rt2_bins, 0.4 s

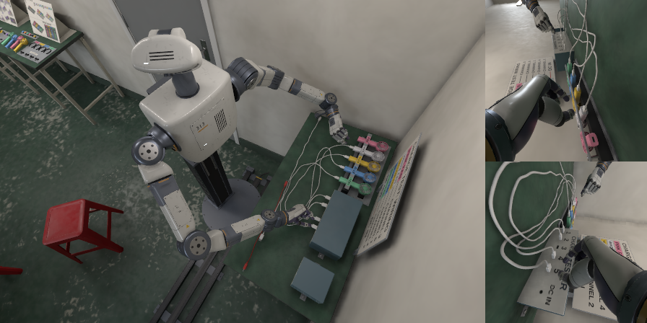R 552 78 88, 79 23 -57, -22 97 9, 9, tips 15 30 124, 16 63 125, 7 44 66, -10 42 59, -22 40 54. L 439 546 91, 83 14 -53, -24 96 -13, 9, tips 15 -29 124, 15 -64 126, 7 -43 73, -10 -41 62, -22 -39 57. Base. Camera 647 -280 1214, -41 30 -86, 73 68 -11

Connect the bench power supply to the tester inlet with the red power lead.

0 96 92 140 128 125 89 230 128 128 128 128 128 128 127 128 132 128 128 132 128 129 131 102 86 138 123 153 166 231 128 128 128 128 128 128 127 128 129 128 128 130 128 128 129 128 128 128
